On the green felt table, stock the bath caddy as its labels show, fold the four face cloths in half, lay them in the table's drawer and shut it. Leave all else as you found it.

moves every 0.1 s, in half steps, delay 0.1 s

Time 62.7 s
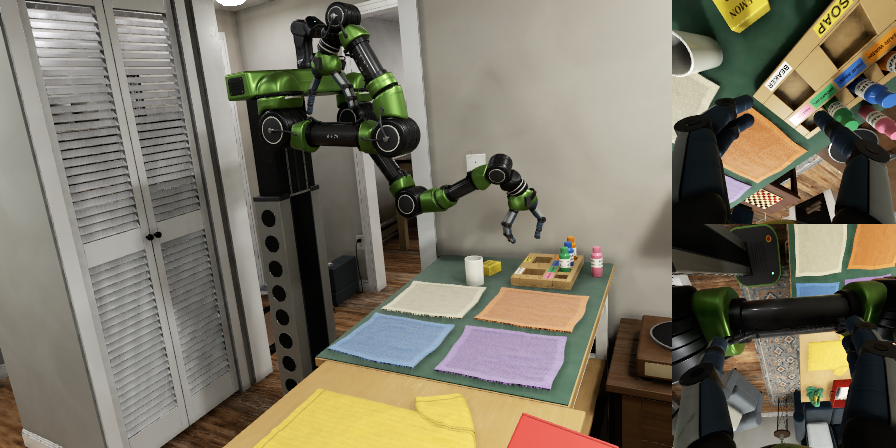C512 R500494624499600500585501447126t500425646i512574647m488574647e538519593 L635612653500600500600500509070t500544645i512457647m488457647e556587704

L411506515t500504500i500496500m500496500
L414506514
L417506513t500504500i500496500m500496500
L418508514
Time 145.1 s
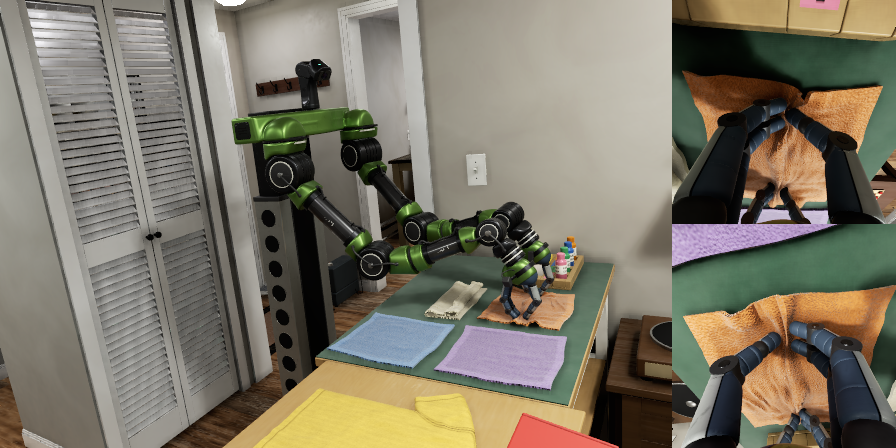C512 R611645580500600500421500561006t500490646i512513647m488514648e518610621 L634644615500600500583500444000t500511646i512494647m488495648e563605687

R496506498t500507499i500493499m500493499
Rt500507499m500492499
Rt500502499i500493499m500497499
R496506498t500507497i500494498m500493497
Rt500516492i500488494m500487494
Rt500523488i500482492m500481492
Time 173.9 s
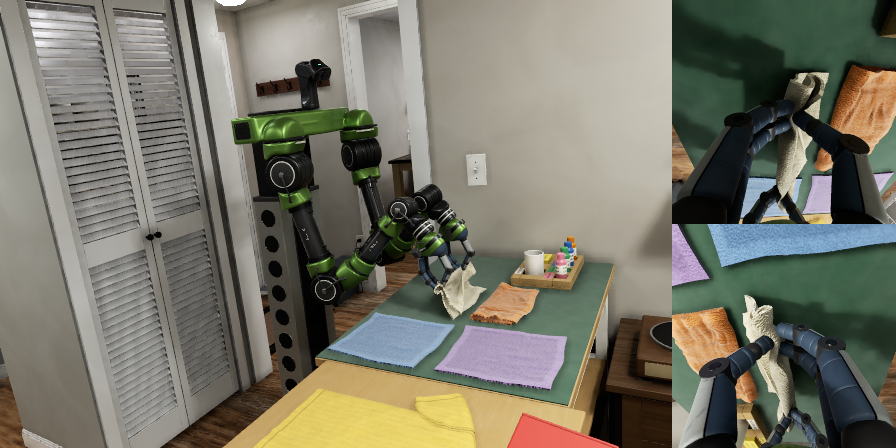C512 R561625608505600496420507560000t500482644i512500645m488499644e484631637 L585625643505600496583493445000t500518643i512502645m488501645e535628708

R514450487 L514450487
R514456487 L513456489
R511464488 L512464490
R508470489 L509470491
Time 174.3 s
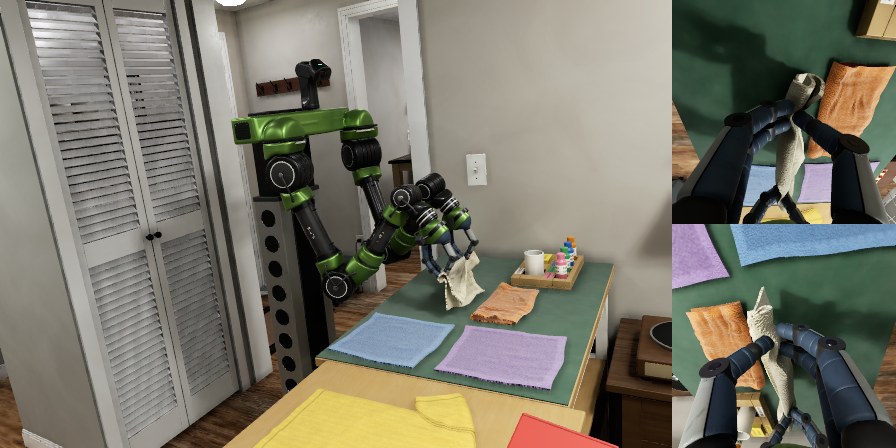C512 R564617606505600496420507560000t500482644i512500645m488499644e493628634 L588617641505600496583493445000t500518643i512502645m488501645e539624702

L505482494
R502492496
L499498497
R498500499
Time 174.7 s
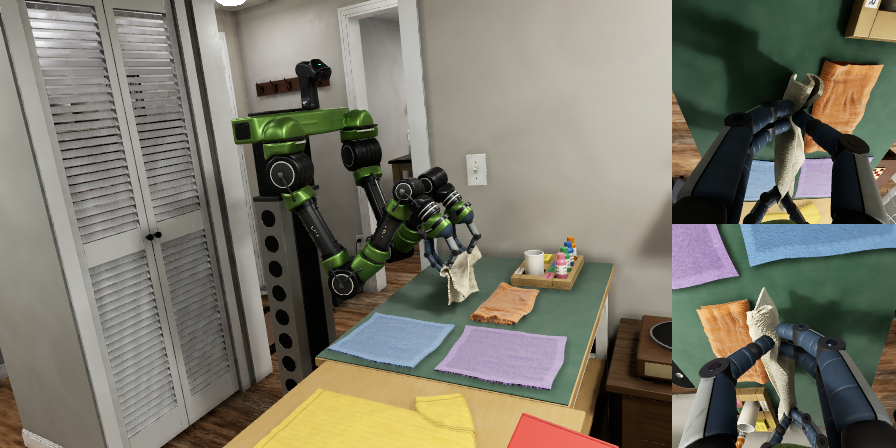C512 R565614605505600496420506560000t500482644i512500645m488499644e495627633 L589614640505600496583493445000t500518643i512502645m488501645e541623700

hold
hold
hold
hold
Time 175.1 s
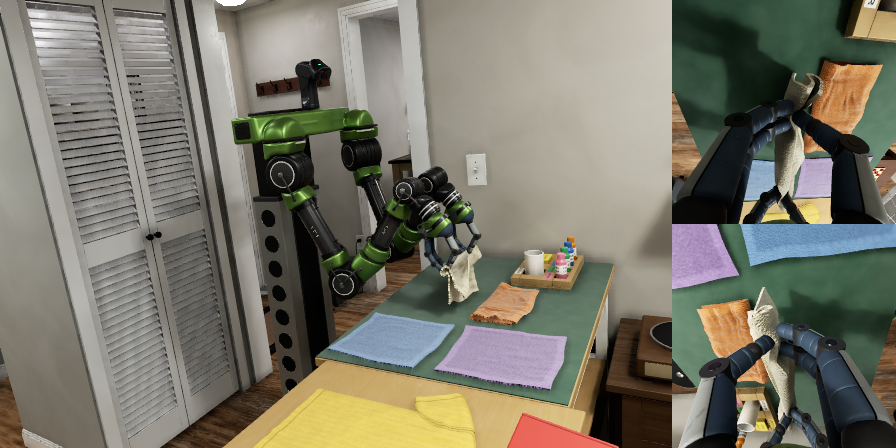C512 R566613606505600496420507560000t500482644i512500645m488499644e495627633 L589614640505600496583493445000t500518643i512502645m488501645e541623700

hold
hold
hold
R494508499 L495506502
R492514503 L491514504
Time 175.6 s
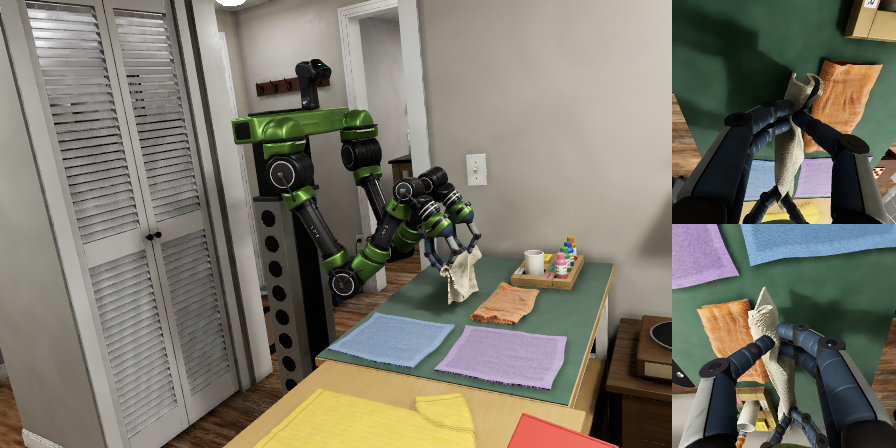C512 R565614606505600496420507560000t500482644i512500645m488499644e495627633 L589614640505600496583493445000t500518643i512502645m488501645e541623700

R488520505 L487520507
R485524508 L485524508
R482530509 L482528509
R479532509 L479530509
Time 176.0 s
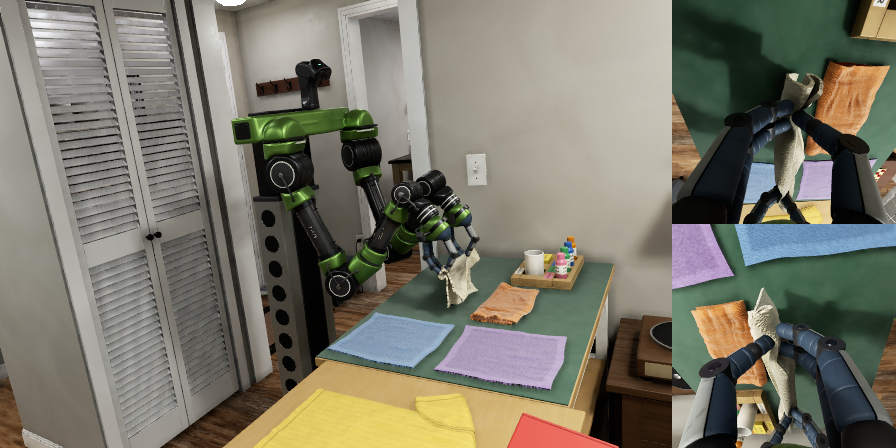C512 R563618607505600496420507560000t500482644i512500645m488499644e491628635 L587618641505600496583493445000t500518643i512502645m488501645e538625703

R476534512 L477534513
R475534514 L474534516
R471536516 L471534516
R470536518 L470534518
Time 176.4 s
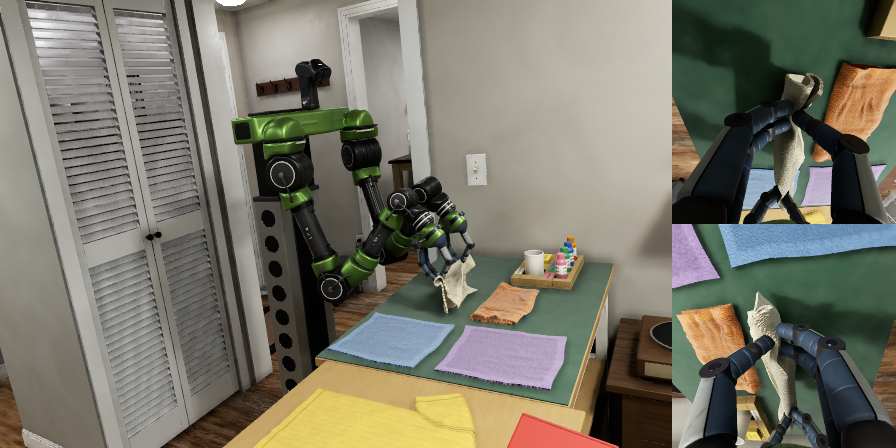C512 R559623610505600496420507560000t500482644i512500645m488499644e484631638 L583624644505600496583493445000t500517643i512502645m488501645e535628708

R467536519 L469534520
R467536519 L467536521
R466536518 L467536521
R466536518 L467536519
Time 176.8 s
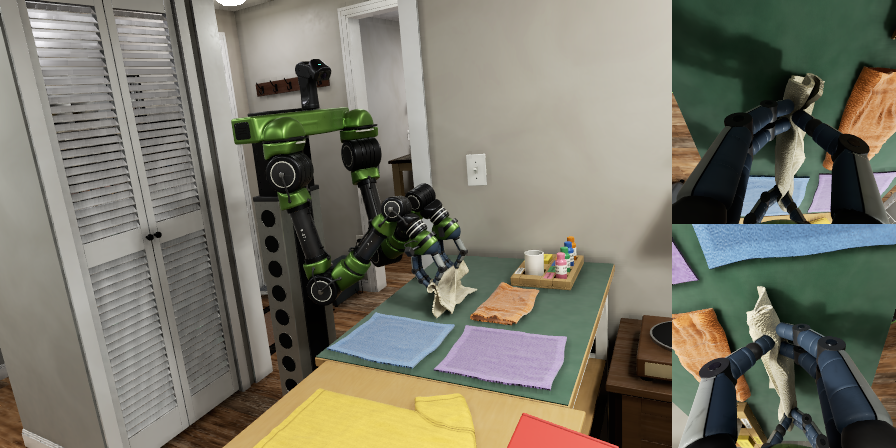C512 R554629613505600496420507560000t500482644i512500645m488499644e475633641 L578629648506600496583493445000t500517643i512502645m488501645e530631715

R466536518 L467536519
R467536519 L467536519
R467534519 L467532519
R467532519 L470530518
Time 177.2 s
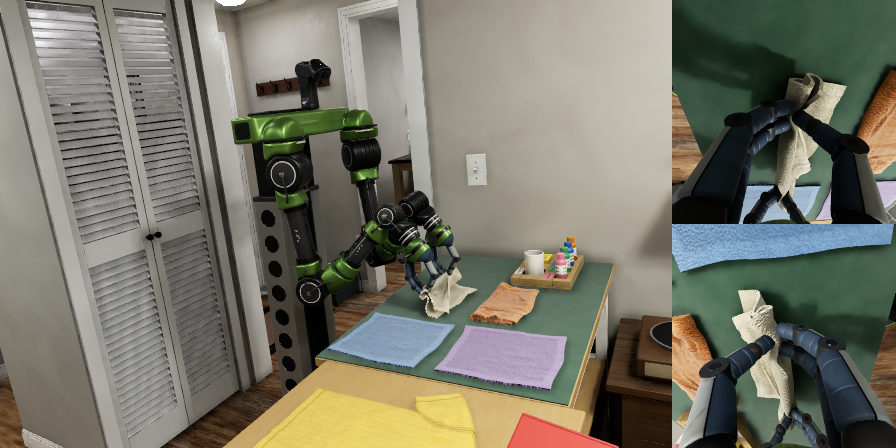C512 R550634616505600496420507560000t500482644i512500645m488499644e466634644 L573634651506600496583493445000t500517643i512502645m488501645e526633722

R470530518 L470530518
R471528516 L471528516
R474526516 L474524516
R475522514 L475520514
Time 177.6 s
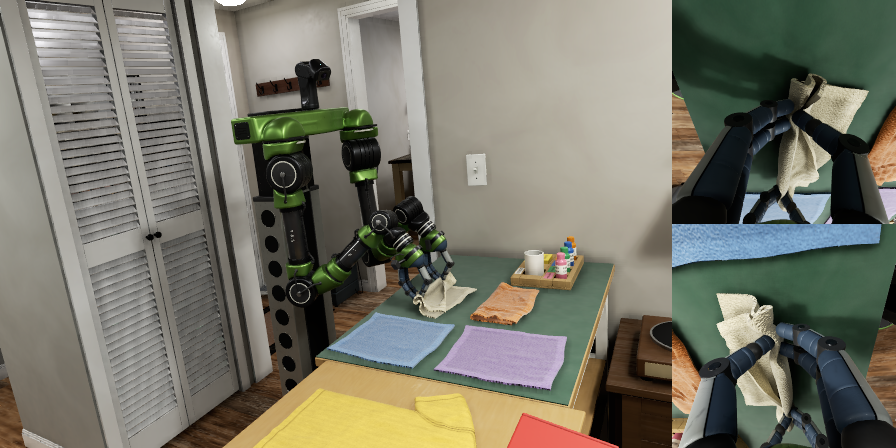C512 R545639620505600496420507560000t500482644i512500645m488499644e458634646 L569639654506600496583493445000t500517643i512502645m488501645e523634729

R477518510 L477516513
R480514508 L480514512
R486510506
hold
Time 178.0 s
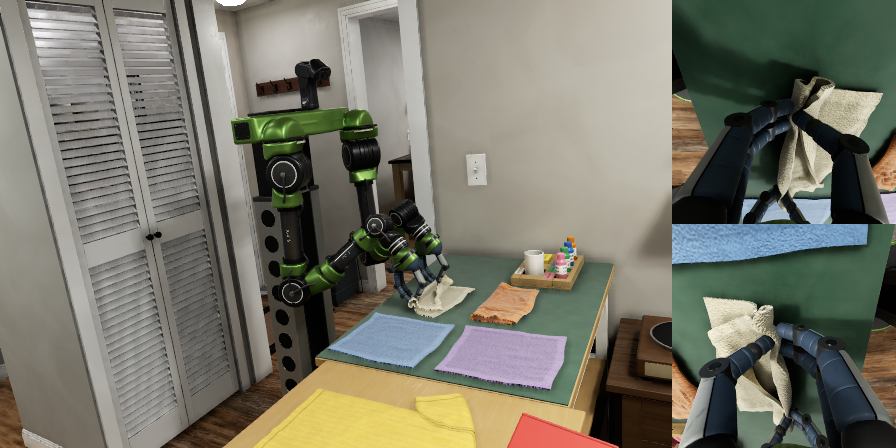C512 R542641622505600496420507560000t500482644i512500645m488499644e453634647 L566641656506600496583493445000t500517643i512502645m488501645e521634733

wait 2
Rt500517493i500486493
Rt500513496i500493496m500495497 L496502498t500488496i500506496m500505496
Rt500506499i500506499m500507500 L496504498t500494500i500492500m500493500
R497504496t500501501i500515501m500516502 Lt500499502i500483502m500484502
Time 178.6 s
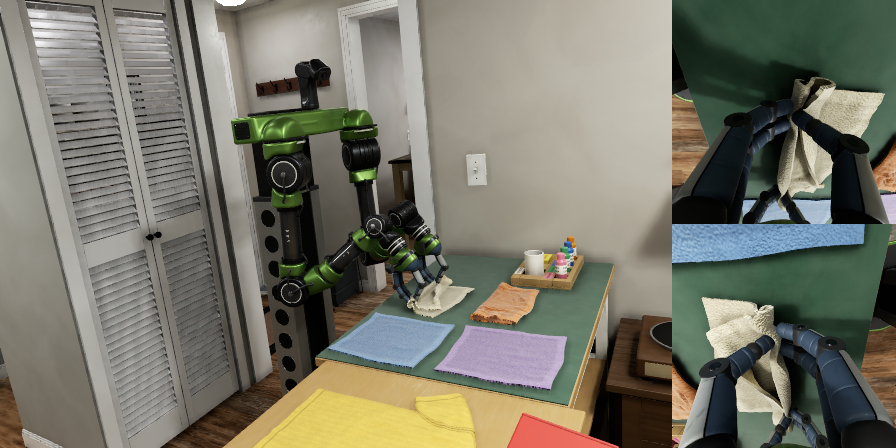C512 R542641622505600496420507560003t500484644i512504645m488504645e452634647 L566641656505600496583493445002t500515644i512497645m488496645e521634733

Rt500500502i500515501m500516502 Li500483502m500484502
Rt500498502i500512501m500513502 Lt500503502i500487501m500487501
Rt500499501i500505501m500505501 Li500495500m500495500
Ri500501500m500501500 Lt500501500i500499500m500499500
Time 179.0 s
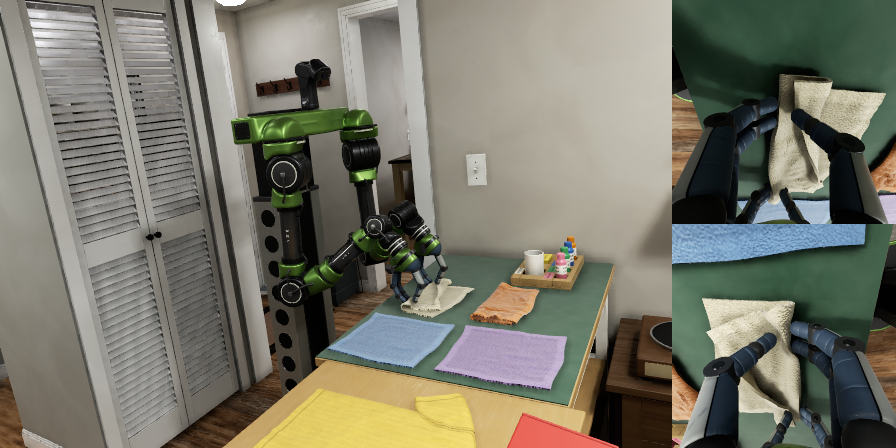C512 R542641622505600496420507560017t500483646i512517647m488517647e452634647 L565641656505600496583493445017t500517646i512483647m488483646e521634733

Rt500496500i500503500m500503500 Lt500504500i500497500m500497500
R498500499 L498500499
Ri500503500 Lt500504500i500496500m500496500
R496498498t500495500i500505500m500505500 L498498499t500505500i500495500m500495500
R496498498t500497500i500504500m500503500
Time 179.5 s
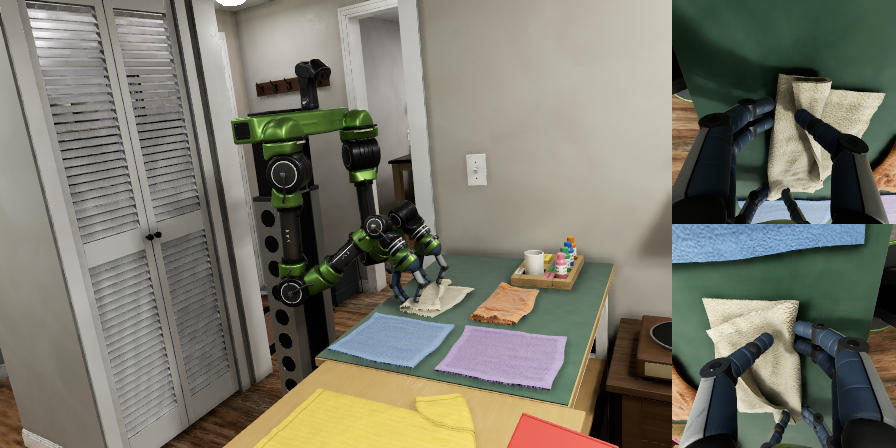C512 R542641622505600496420507560024t500479646i512520647m488520647e452634647 L566641656505600496583493445025t500521646i512480647m488480647e521634733

R496496498t500494500i500507500m500506500 L496494498t500506500i500494500m500494500
R496494498i500505500 L496492498
R497488496 L496486498
R499482497 L498482499
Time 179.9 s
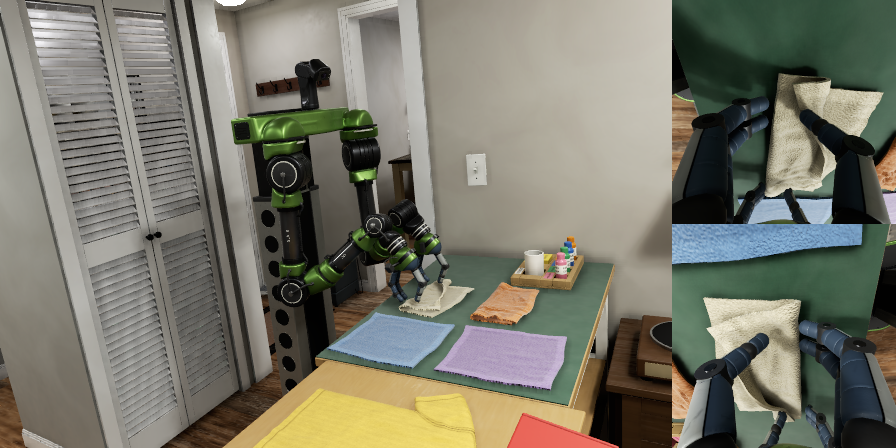C512 R542640622505600496420507560036t500473646i512526647m488526647e453634647 L566640656506600496583493445037t500527646i512474647m488474647e522634732

R499476497 L498476499
R500474496 L501474498
R503474495 L503472495
R504474493 L505474494
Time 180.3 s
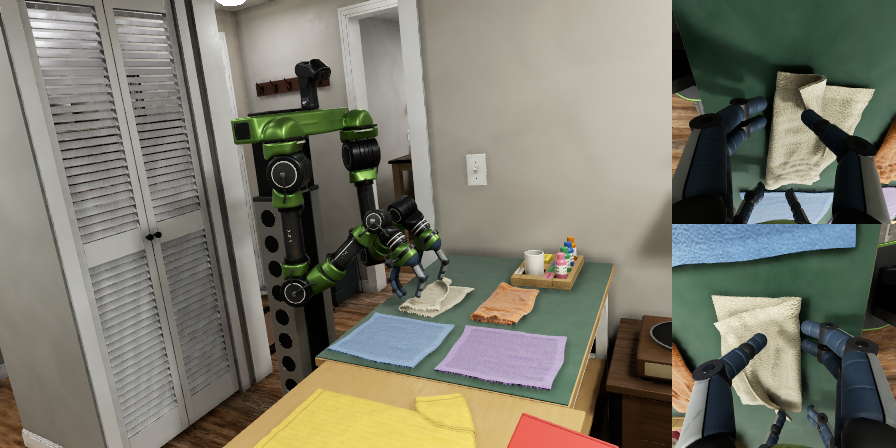C512 R542636622505600496420507560037t500472646i512527647m488527647e457634646 L566636656505600496583493445038t500528646i512473647m488473647e523634729

R504482493 L504482493
hold
L498498499
hold
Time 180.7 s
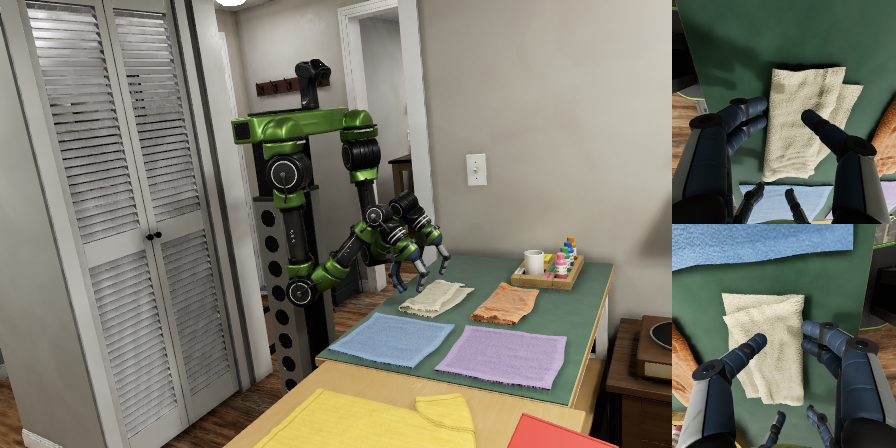C512 R543633621505600496420507560037t500472646i512527647m488527647e460634646 L567633655505600496583493445038t500528646i512473647m488473647e524633727

hold
hold
L507502499503500504500
L517502502505500507500
L528504503508498511500
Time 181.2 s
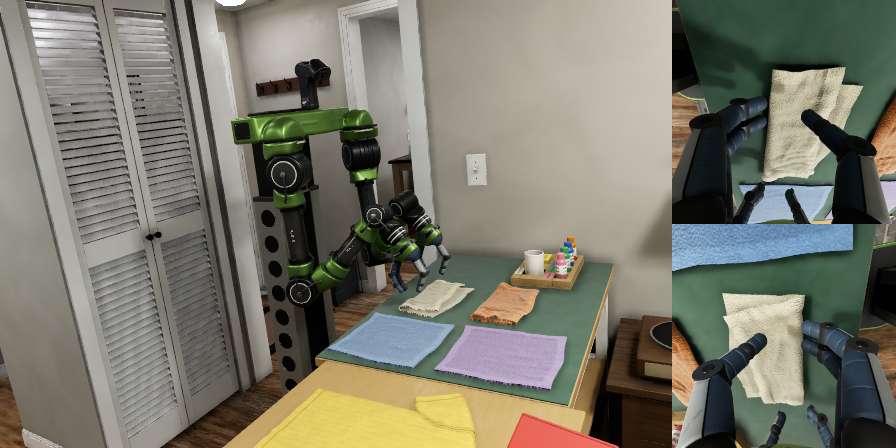C512 R543633621505600496420507560037t500472646i512527647m488527647e460634646 L567633655504600496583494444038t500528646i512473647m488473647e525633726

L536506505510498514500
L542512506512498515500
L545516505515498519500
L541522503515498519500
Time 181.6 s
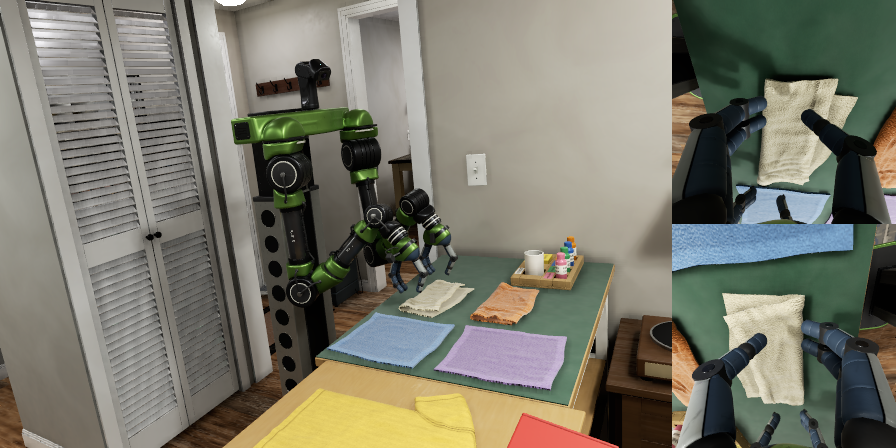C512 R543633621505600496420507560037t500472646i512527647m488527647e460634646 L574634656496600502584505445038t500528646i512473647m488473647e529632720

L538524502514498521500
L530528500511500517500
L525530500510500512500
L517530498
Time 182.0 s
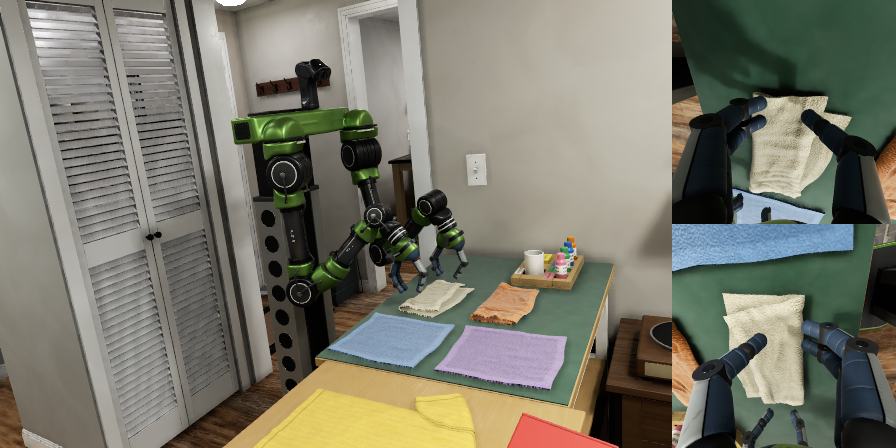C512 R543633621505600496420507560037t500472646i512527647m488527647e460634646 L580639657484598511582519447038t500528646i512473647m488473647e534630716

L510528498
hold
L501510498
hold
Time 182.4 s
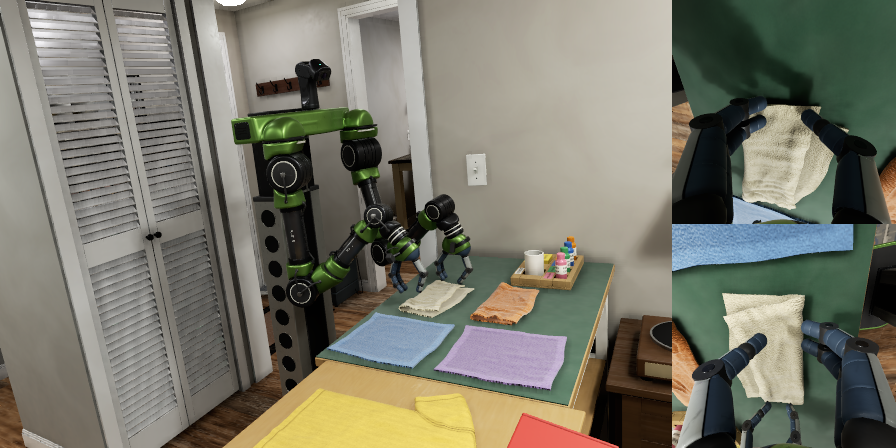C512 R543633621505600496420507560037t500472646i512527647m488527647e460634646 L582642657483598512582521447038t500528646i512473647m488473647e534630717

hold
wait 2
L496504498
L495506497
L494510495
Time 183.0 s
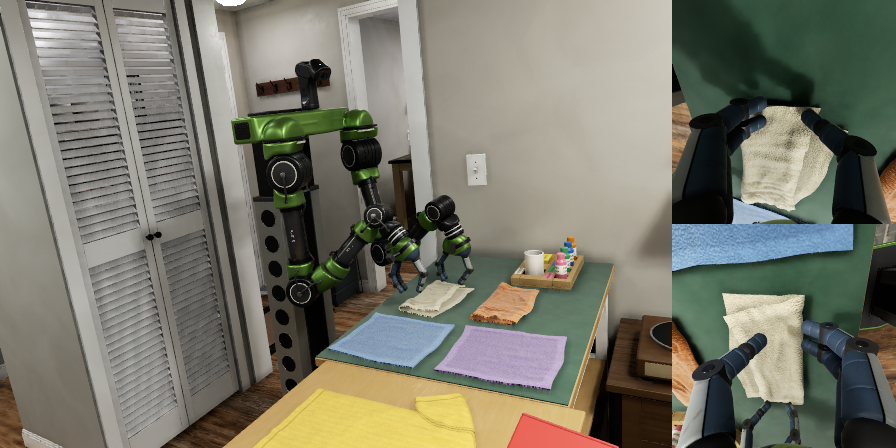C512 R543633621505600496420507560037t500472646i512527647m488527647e460634646 L582642657483598512582521447038t500528646i512473647m488473647e534630717

hold
L495506497
L496504498
hold
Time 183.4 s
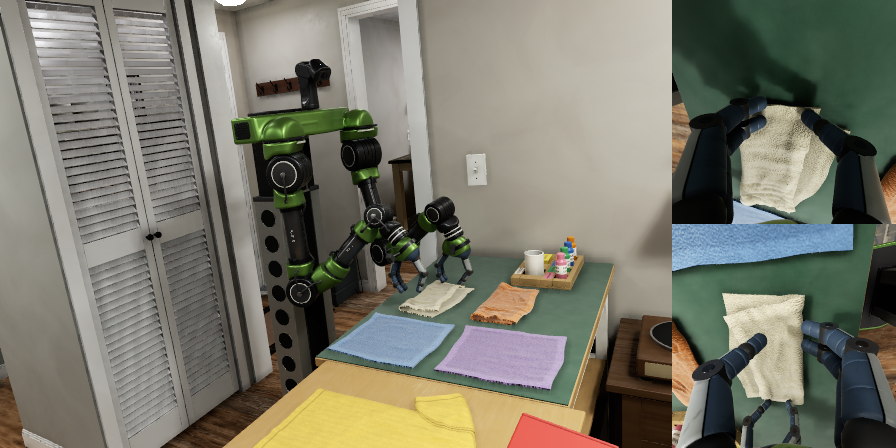C512 R543633621505600496420507560037t500472646i512527647m488527647e460634646 L582643656483598512582520447038t500528645i512473647m488473647e534631717

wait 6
L501502498
L503504495
L507504490
L510504489
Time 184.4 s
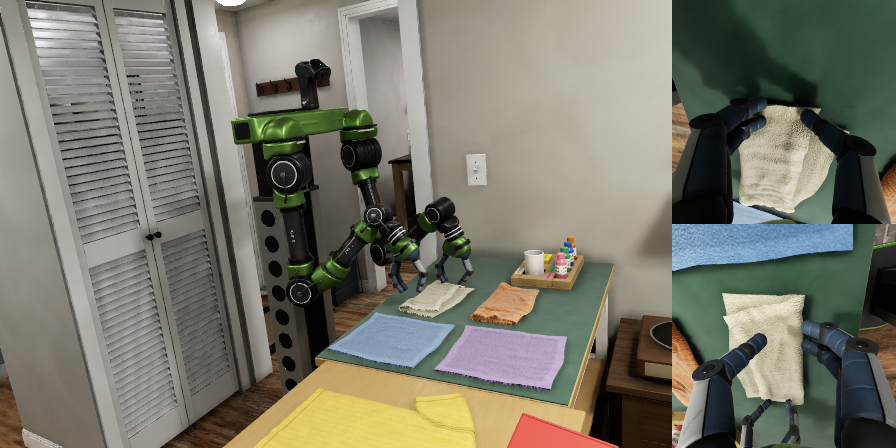C512 R543633621505600496420507560037t500472646i512527647m488527647e460634646 L582644656483598512582521447037t500527645i512473647m488473647e534630717

L510504489t500502500
L510504489
L510504489t500503501
L513504489t500504501
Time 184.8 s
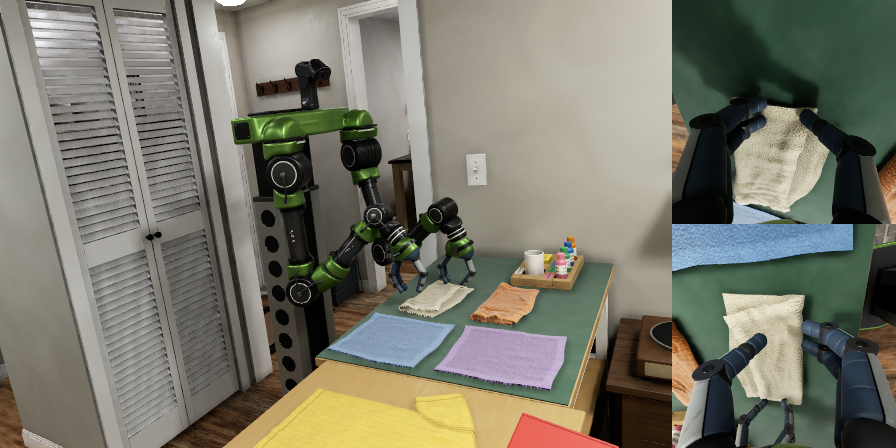C512 R543633621505600496420507560037t500472646i512527647m488527647e460634646 L584644654483598512582521447036t500526645i512473647m488473647e535630715

L513504489
L511506488t500505501
L511506488
L511506488t500506501
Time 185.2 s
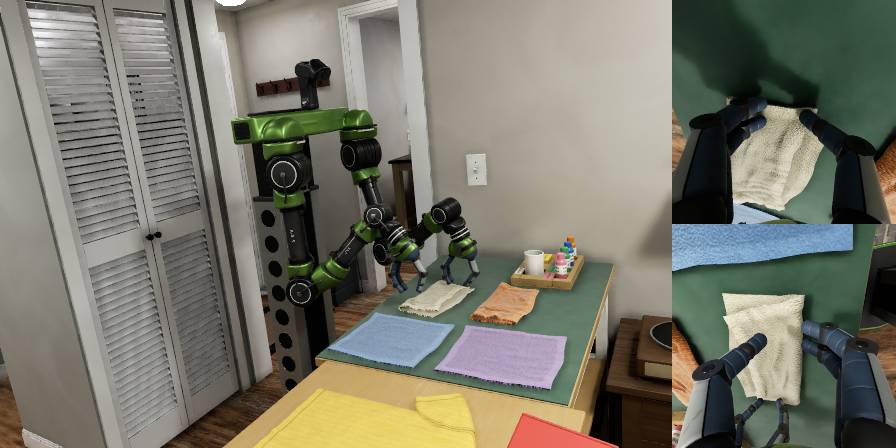C512 R543633621505600496420507560037t500472646i512527647m488527647e460634646 L586644653483598512582521447036t500526645i512473647m488473647e537629714

L511506488
L513506489t500507502
L513506489t500508502
L512506490
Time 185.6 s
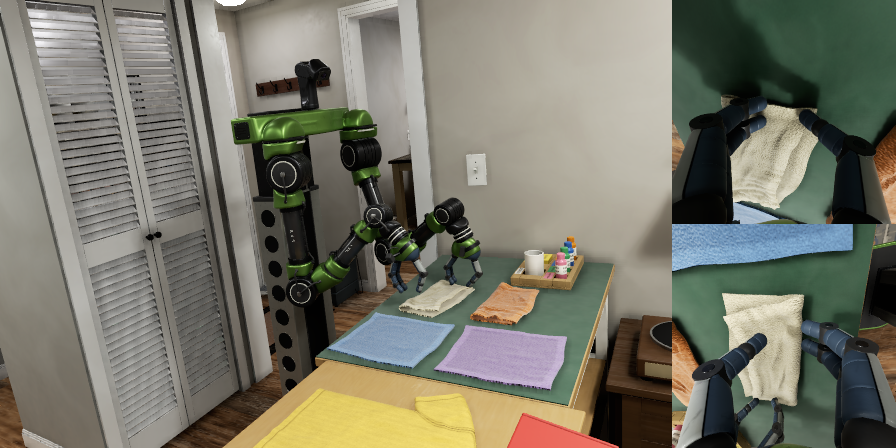C512 R543633621505600496420507560037t500472646i512527647m488527647e460634646 L589644651483598512582520447036t500526645i512473647m488473647e538628712

L510506489t500509502
L510506489
L510506489t500510502
hold
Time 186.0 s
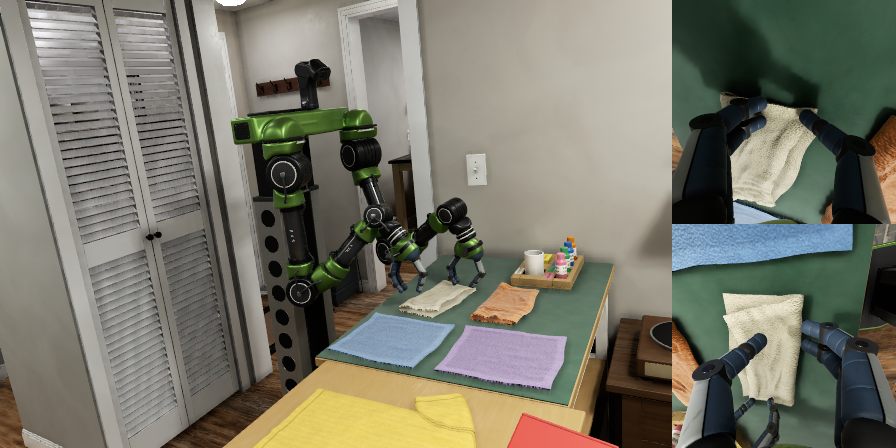C512 R543633621505600496420507560037t500472646i512527647m488527647e460634646 L590644649483598512582520447036t500526645i512473647m488473647e539628711

Lt500510502
Lt500510502
Lt500511502
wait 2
L498498499
L501492498t500511501
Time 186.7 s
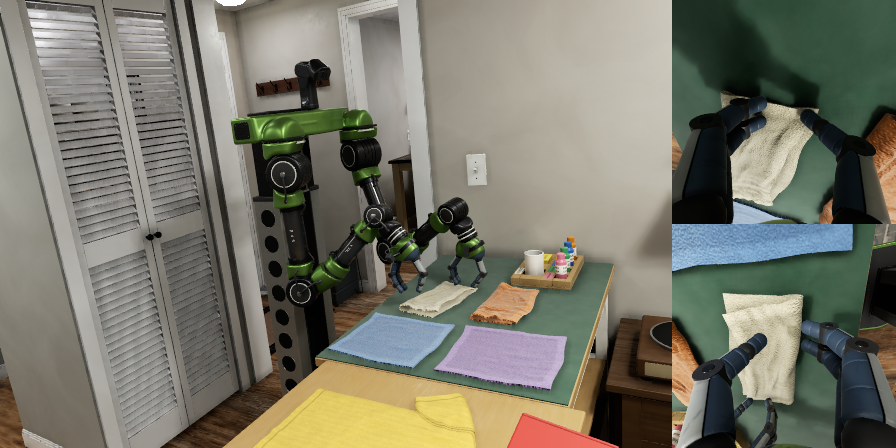C512 R543633621505600496420507560037t500472646i512527647m488527647e460634646 L591643649483598512582520447040t500530646i512473647m488473647e540627710

L501484498
L500478500t500505500
L497470501t500501500
L496466500t500493499
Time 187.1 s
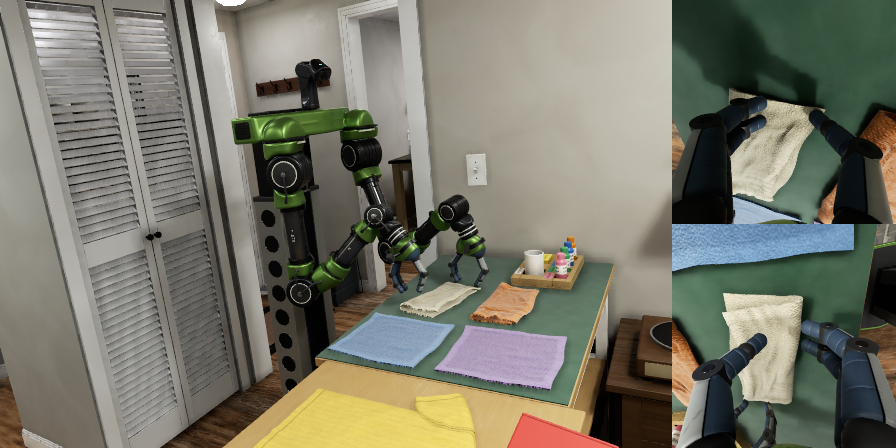C512 R543633621505600496420507560037t500472646i512527647m488527647e460634646 L591640649483598512582521447047t500537646i512473647m488473647e541627709

L496468498t500492499
L496474498t500493499
hold
L498492499t500498500
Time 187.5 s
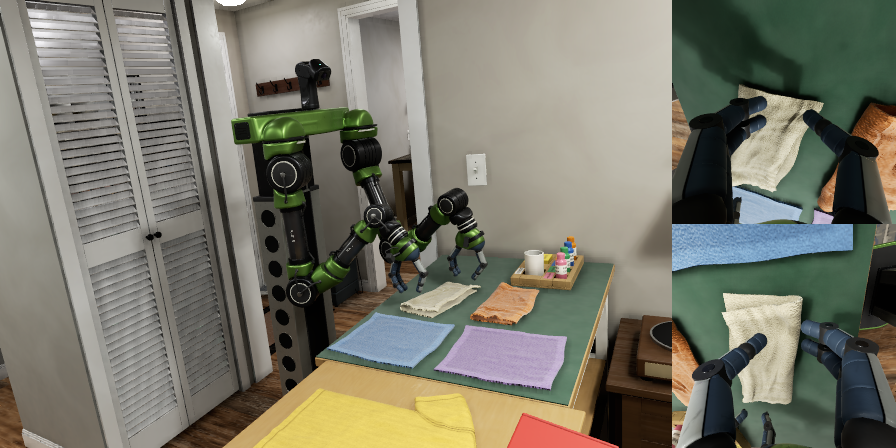C512 R543633621505600496420507560037t500472646i512527647m488527647e460634646 L591635649483598512582521447039t500529645i512473647m488473647e542626707

hold
hold
hold
hold
B500494500
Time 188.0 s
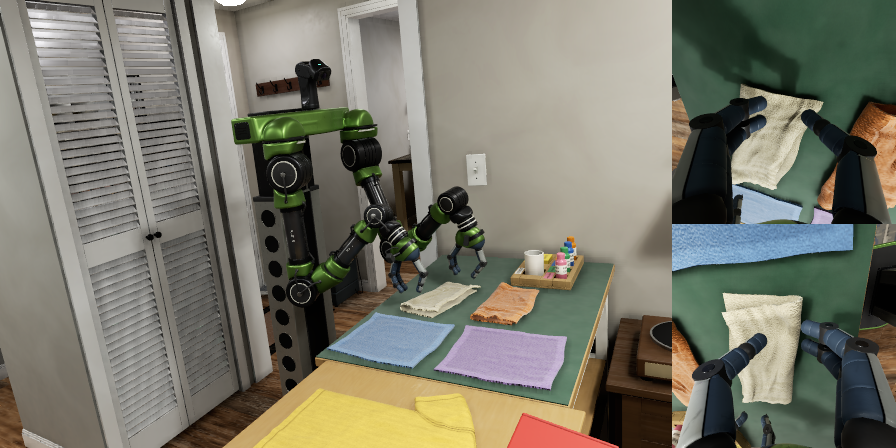C512 R543633621505600496420507560037t500472646i512527647m488527647e460634646 L591635649483598512582521447038t500528646i512473647m488473647e542625707

B500484500
B500472500
R493502492501500498500 B500461500
B499451500
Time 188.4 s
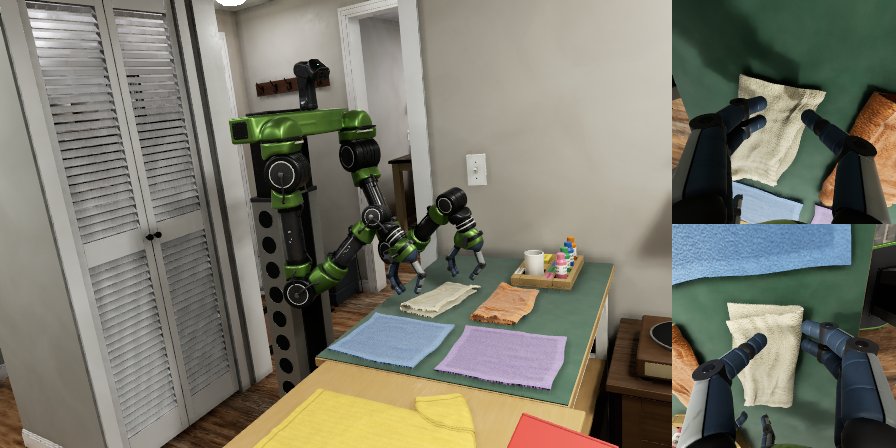C512 R539633614505600496420507560037t500472646i512527647m488527647e453634636 L587635642483598512582521447038t500528646i512473647m488473647e536625697

B499444500
B499440500
B500437501
B500435501
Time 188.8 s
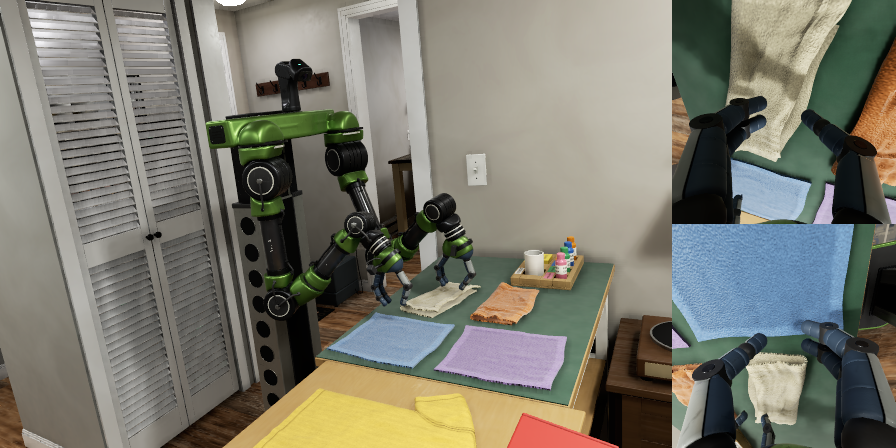C512 R523632590506600496420507560037t500472646i512527647m488527647e439634614 L571635618483598512582521447038t500528646i512473647m488473647e522625675

B500436500
B499439500
B499442500
B499448500
